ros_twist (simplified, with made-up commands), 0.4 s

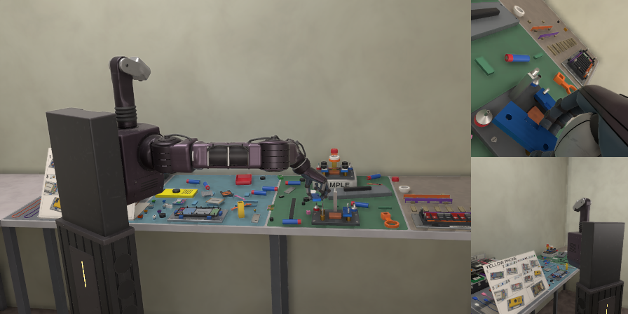R 532 -381 91, 1 1 -100, 65 -76 0, 24, tips 13 19 104, 20 56 106, 5 56 105, -9 36 47, -18 35 43. Base. Camera -808 -1221 669, 72 65 -26, 66 -75 -5

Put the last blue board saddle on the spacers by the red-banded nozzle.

twist: {linear: {x: 0.007, y: -0.051, z: -0.039}, angular: {x: 0.00, y: -0.02, z: -0.28}}
gripper: {position: 0.009}
thumb: {thumb_x: 0.000, thumb_y: 0.000, thumb_z: 0.000}
index: {index_x: 0.000, index_y: 0.000, index_z: 0.000}
middle: {middle_x: 0.000, middle_y: 0.000, middle_z: 0.000}
ring: {ring_x: 0.000, ring_y: 0.000, ring_z: 0.000}
little: {little_x: 0.000, little_y: 0.000, little_z: 0.000}
cmd_vel: {linear: {x: 0.000, y: 0.000}, angular: {z: 0.000}}
